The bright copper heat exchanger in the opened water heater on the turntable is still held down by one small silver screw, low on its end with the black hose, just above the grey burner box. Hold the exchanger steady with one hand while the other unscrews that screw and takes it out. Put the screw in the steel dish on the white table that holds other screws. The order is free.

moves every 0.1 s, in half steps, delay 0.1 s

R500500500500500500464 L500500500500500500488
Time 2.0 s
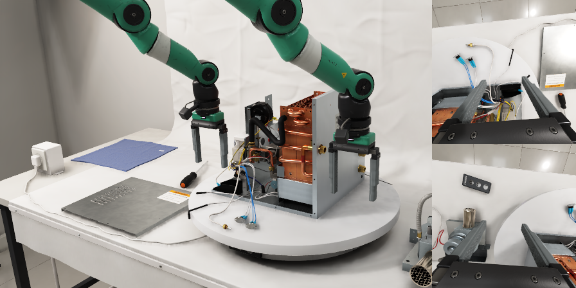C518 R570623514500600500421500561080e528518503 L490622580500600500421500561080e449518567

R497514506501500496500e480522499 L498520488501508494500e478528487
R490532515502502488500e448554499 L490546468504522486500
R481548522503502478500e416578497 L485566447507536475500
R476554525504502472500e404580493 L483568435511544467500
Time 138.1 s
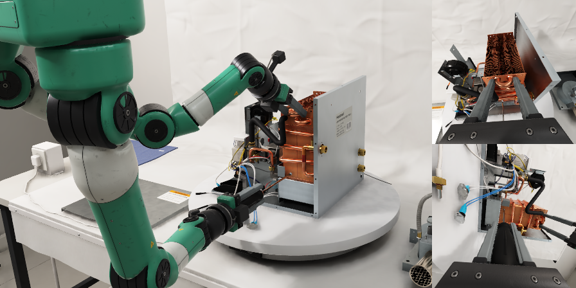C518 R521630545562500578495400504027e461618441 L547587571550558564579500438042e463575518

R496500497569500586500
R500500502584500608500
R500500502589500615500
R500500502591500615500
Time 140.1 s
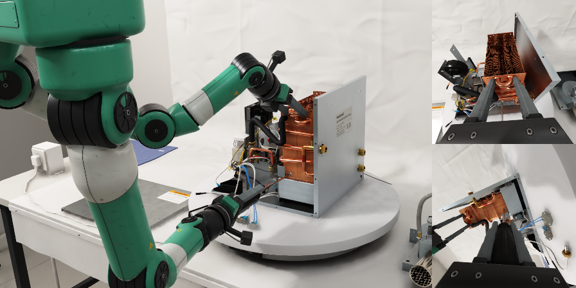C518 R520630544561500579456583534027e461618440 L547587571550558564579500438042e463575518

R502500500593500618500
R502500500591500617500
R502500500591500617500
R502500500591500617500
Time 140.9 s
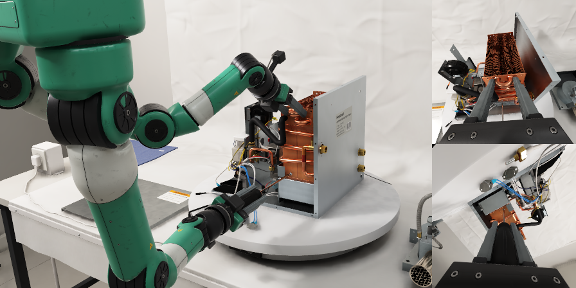C518 R520630544562500579434445552027e461618440 L547587571550558564579500438042e463575518

R507500509
R507500509
R505500507486500482500
R501500504457500446500
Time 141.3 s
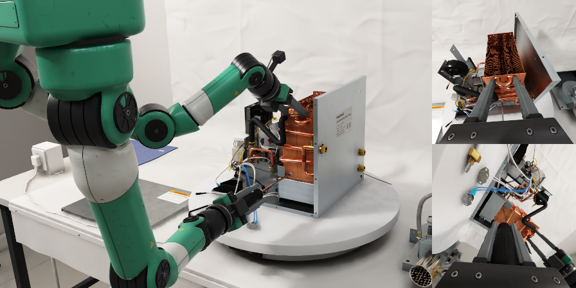C518 R521630545562500579460414531027e461618441 L547587571550558564579500438042e463575518

R501500506429500412500
R501498506414500391500
R501498506409500385500
R501498506407500382500
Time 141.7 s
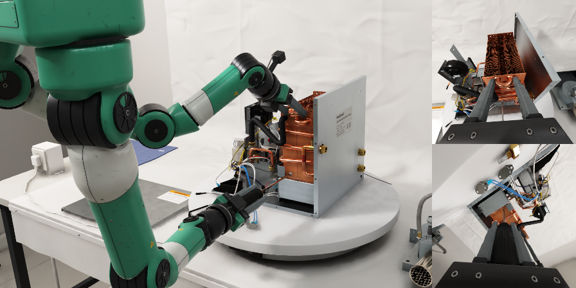C518 R521630545562500579434446552027e461618441 L547587571550558564579500438042e463575518

R501498506407500380500
R501500506405500380500
R501500506405500380500
R501498506407500382500
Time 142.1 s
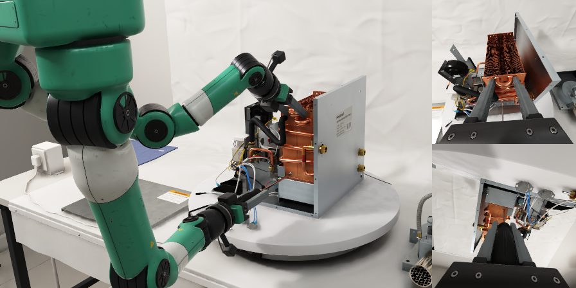C518 R521630545562500579424526560027e461618441 L547587571550558564579500438042e463575519

R501500506407498382500
R501500506407498382500
R501500506405498382500
R501500506405498380500
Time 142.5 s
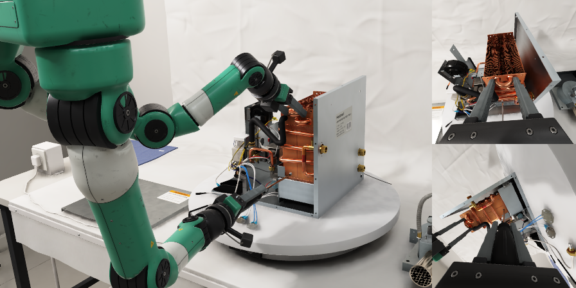C518 R521630545562500578464589528027e461618441 L547587571550558564579500438042e463575519

R501500506407498382500
R501500506407498380500
R503500506407498382500
R503500506405498380500
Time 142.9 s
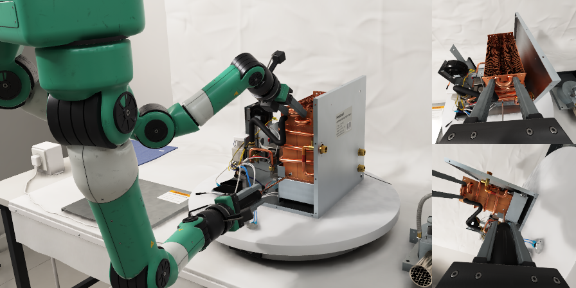C518 R521631545562500578527594478027e461618441 L547587571550558564579500438042e463575519

R503500505405498382500
R503500505405498382500
R503500505407498382500
R503500505407498382500
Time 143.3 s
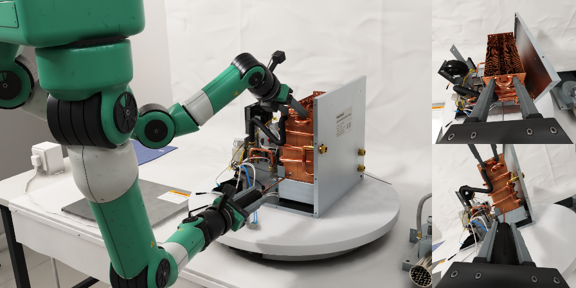C518 R521631545562500578573537442027e461618441 L547587571550558564579500438042e463575519

R503498505407498382500
R503498505405498382500
R503498505405498382500
R503498506405498380500
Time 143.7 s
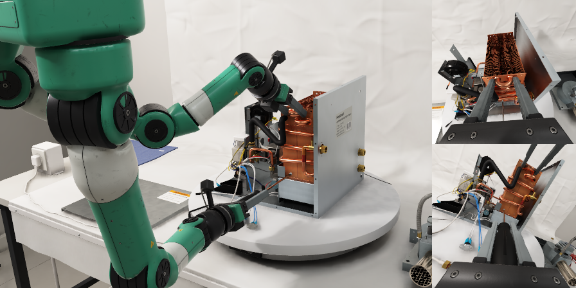C518 R521631545562500578570456444027e461618441 L547587571550558564579500438042e463575519

R503498506405498382500
R503498506407498382500
R501498506422498403500
R501498506448498436500
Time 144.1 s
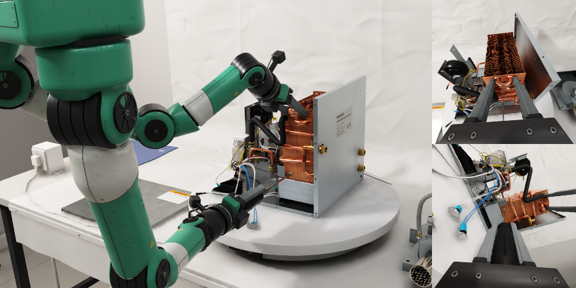C518 R521630545562500578522404482027e461618441 L547587571550558564579500438042e463575519

hold
hold
hold
hold
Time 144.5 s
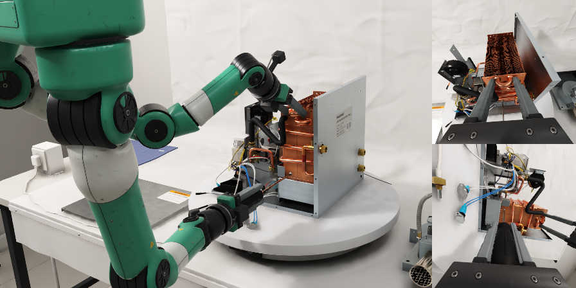C518 R521630545562500578495400504027e461618441 L547587571550558564579500438042e463575519

R498500502
R495500495503498505500
R495502495528498534500
R495502495557500570500
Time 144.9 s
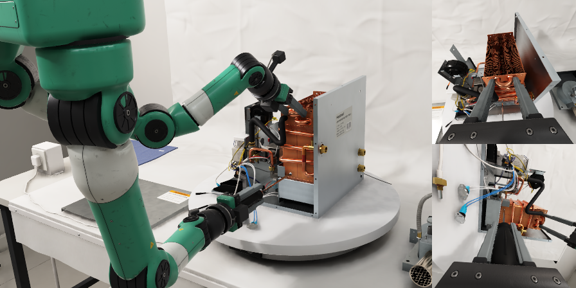C518 R521630545562500579496400504027e461618440 L547587571550558564579500438042e463575518

R498502500579500600500
R498500502589500613500
R500500502591500615500
R500500502593500618500
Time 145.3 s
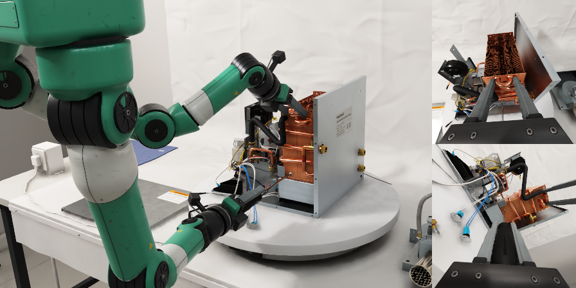C518 R520631544562500579545418465027e461618440 L547587571550558564579500438042e463575518

R500500502591500617500
R500500502593500618500
R500500502591500617500
R498500502591500617500
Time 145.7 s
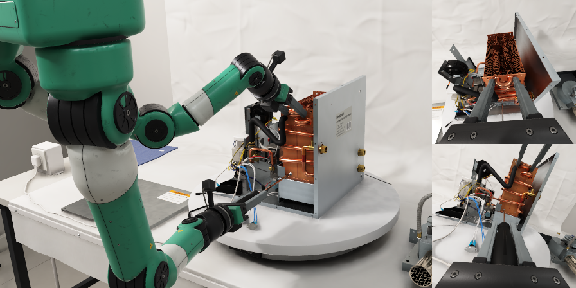C518 R520631544562500579578488439027e461618440 L547587571550558564579500438042e463575518

R497500504591500617500
R498500502593502618500
R500498502593502618500
R500498502593502618500
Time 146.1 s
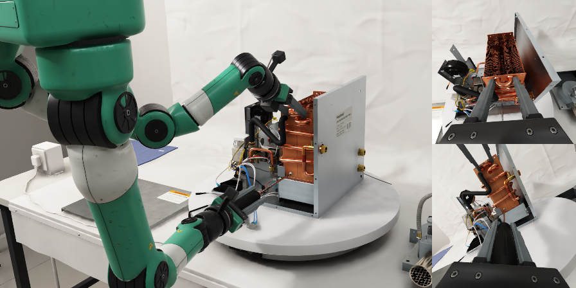C518 R520631544562500579560565453027e461618440 L547587571550558564579500438042e463575518

R502498502591500617500
R500498502591500615500
R502498502591500615500
R500498500593500618500
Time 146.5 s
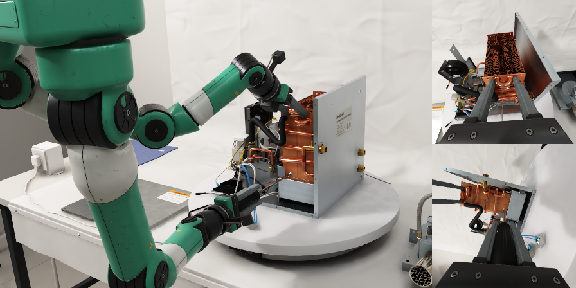C518 R520630544562500579503600498027e461618440 L547587571550558564579500438042e463575518

R502498500593500618500
R502498500593500618500
R502498500591500617500
R502500500591500617500
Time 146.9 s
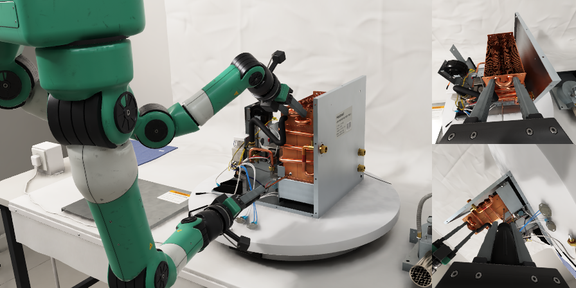C518 R520630544562500579444570544027e461618440 L547587571550558564579500438042e463575518

R502500500591500617500
R502500500593500618500
R502500500593500618500
R502500500593500618500
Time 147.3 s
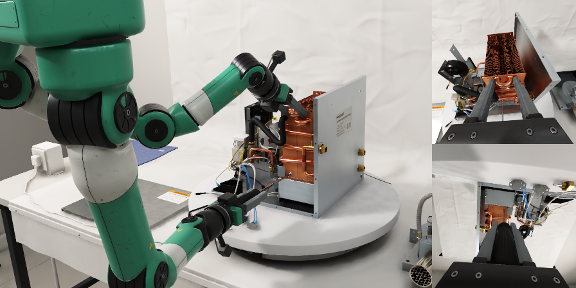C518 R520630544562500579422494562027e461618440 L547587571550558564579500438042e463575518

R502500500591500617500
R502500500588500611500
R503500505564500581500
R505500507
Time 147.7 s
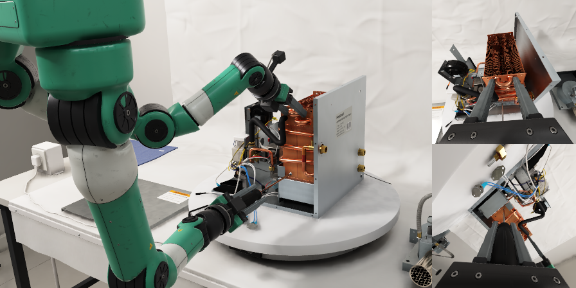C518 R520630544562500579450423540027e461618440 L547587571550558564579500438042e463575518

R507500509
R507500509498500498500
R503500506473500464500
R501500506445500428500
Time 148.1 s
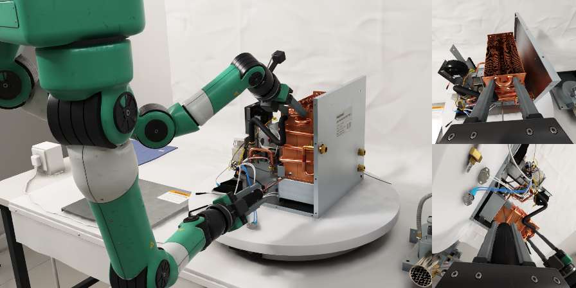C518 R521630545562500579459415532027e461618441 L547587571550558564579500438042e463575518

R501498506421500398500
R501498506411500387500
R501498506407500382500
R501498506407500382500
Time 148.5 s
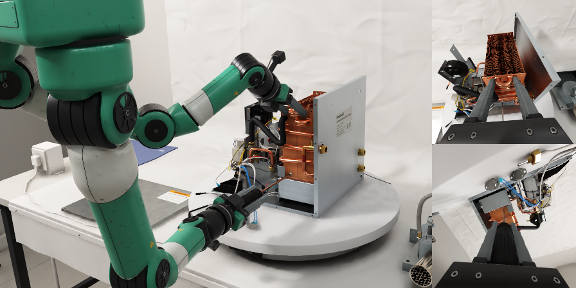C518 R521630545562500578427465558027e461618441 L547587571550558564579500438042e463575519

R501498506407500382500
R501498506407500382500
R501498506405498382500
R501498506405498380500
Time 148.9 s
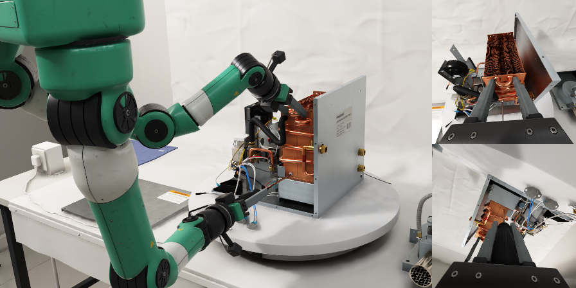C518 R521630545562500578430545555027e461618441 L547587571550558564579500438042e463575519

R501500506405498380500
R501500506407498380500
R501500506407498382500
R501500506407498382500
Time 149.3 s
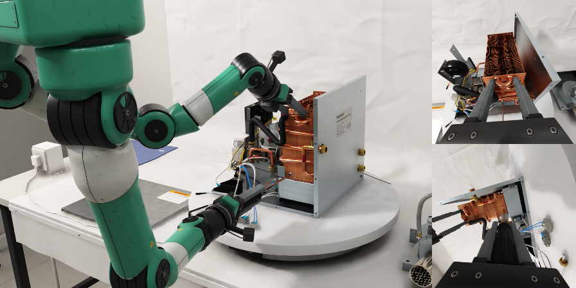C518 R521630545562500578480597516027e461618441 L547587571550558564579500438042e463575519

R501500506407498382500
R501502506407498382500
R501500506407498382500
R501500506405498380500
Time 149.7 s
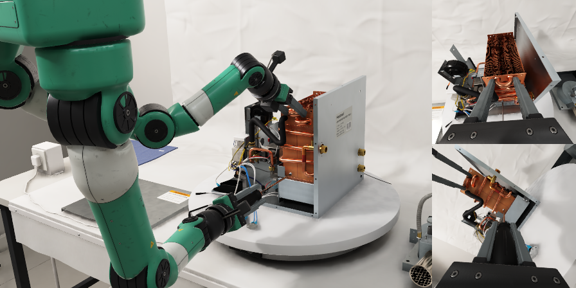C518 R521631545562500578542585467027e461618441 L547587571550558564579500438042e463575519

R503500506405498380500
R503500505405498380500
R503500505407498382500
R503498505407498382500
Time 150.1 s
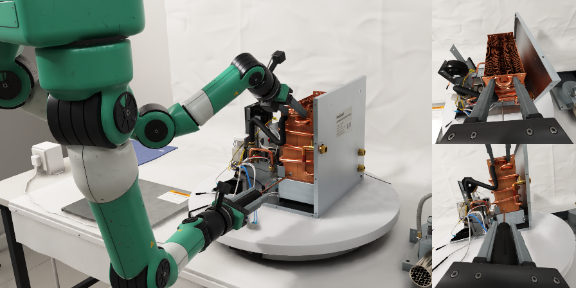C518 R521631545562500578577517439027e461618441 L547587571550558564579500438042e463575519

R503498505407498382500
R503498505405498382500
R503498506405498382500
R503498506405498382500
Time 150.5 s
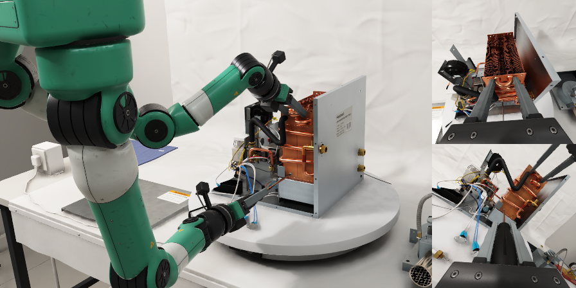C518 R521631545562500578562439451027e461618441 L547587571550558564579500438042e463575519

R503498506407498382500
R503498506411498387500
R501498506434498418500
R501498506462498452500
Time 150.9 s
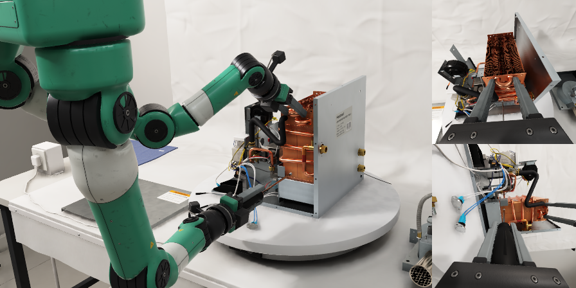C518 R521630545562500578507400494027e461618441 L547587571550558564579500438042e463575519

hold
hold
hold
hold
R498500502
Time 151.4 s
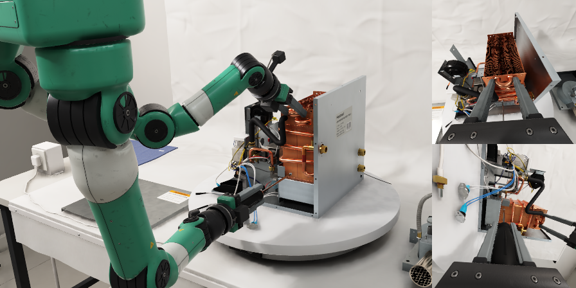C518 R521630545562500578494400505027e461618441 L547587571550558564579500438042e463575519

R492500497503500506500
R493500495527500536500
R495502495557500572500
R498502498579500600500
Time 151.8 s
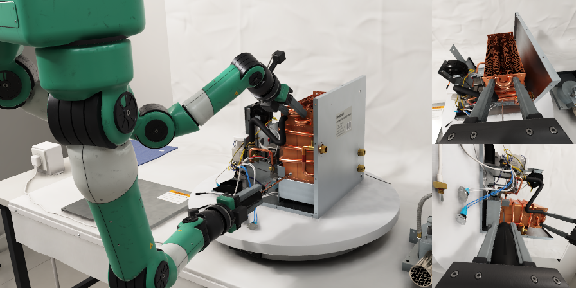C518 R520630544562501578503400498027e461618440 L547587571550558564579500438042e463575518

R500502502590500611500
R500502502591500615500
R500500502593500618500
R500500502593500618500
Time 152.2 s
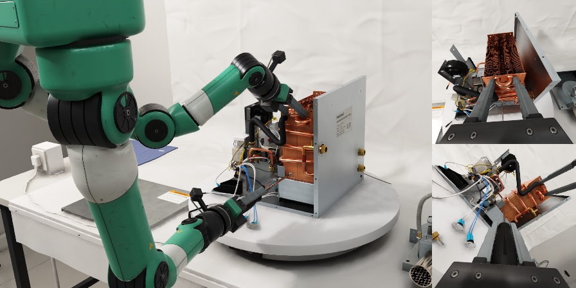C518 R520631544562500579558432455027e461618440 L547587571550558564579500438042e463575518

R498500502593500618500
R498500502591500617500
R497498504591500617500
R500498502591500617500
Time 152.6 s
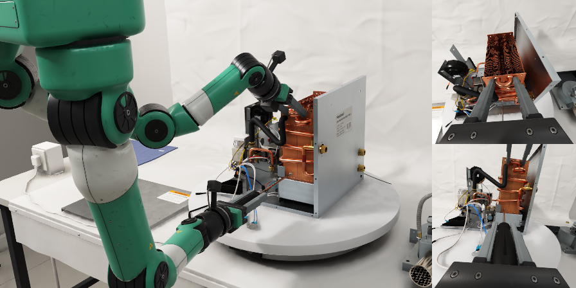C518 R520631544562500579579508439027e461618439 L547587571550558564579500438042e463575518

R500498502591502617500
R500498502593502618500
R500500502593502618500
R500498502593500616500
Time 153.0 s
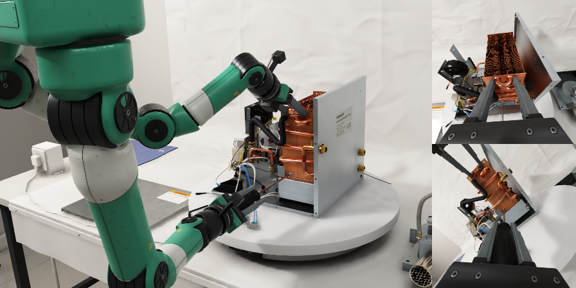C518 R520630544562500579548579462027e461618439 L547587571550558564579500438042e463575518

R500498502591500615500
R500498502591500615500
R500498502591500617500
R502498500593500618500
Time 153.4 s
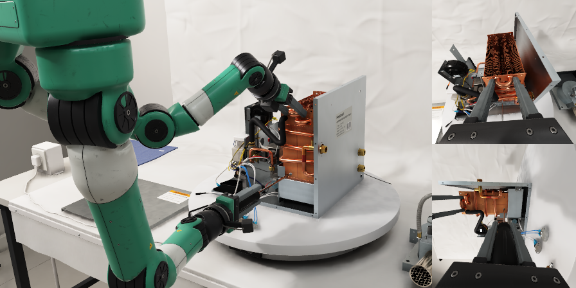C518 R519630544562500579486599511027e461618440 L547587571550558564579500438042e463575518

R502498500593500618500
R502500500593500618500
R502500500591500617500
R502500500591500617500
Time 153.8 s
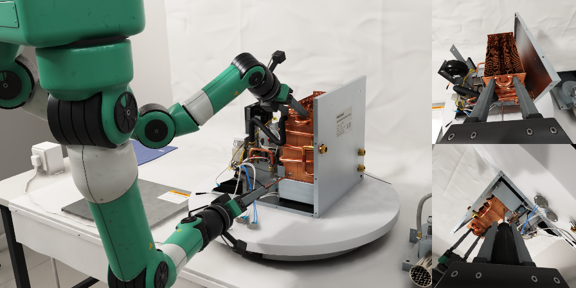C518 R520630544562500579438562549027e461618440 L547587571550558564579500438042e463575518

R502500500593500618500
R502500500593500618500
R502500500593500618500
R502500500593500618500
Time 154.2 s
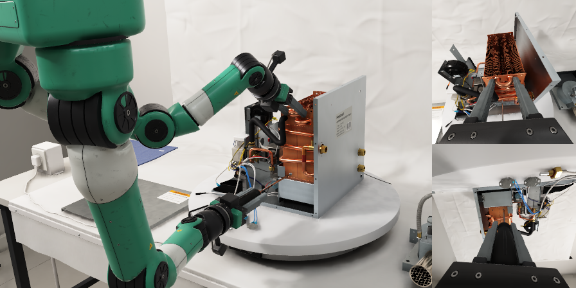C518 R520630544562500579424473560027e461618440 L547587571550558564579500438042e463575518

R502500500588500611500
R504502503564500579500
R505500507536500545500
R507500509
